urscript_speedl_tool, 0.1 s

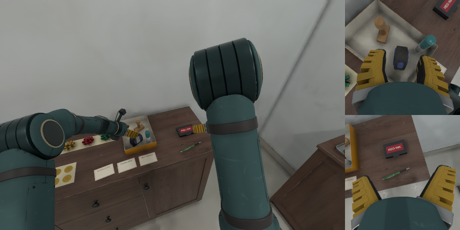R 163 524 529, -17 71 69, 97 0 24, 87. L -221 602 578, 44 73 53, 77 0 -63, 56. Camera 716, 0 65 76, 100 0 0

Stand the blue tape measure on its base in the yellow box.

speedl(in_tool([0.000, 0.000, 0.000, 0.00, 0.00, 0.00]), a=5) # right
rq_move(0) # right
speedl(in_tool([0.090, 0.001, -0.167, 0.02, 0.19, 0.01]), a=5) # left
rq_move(1) # left
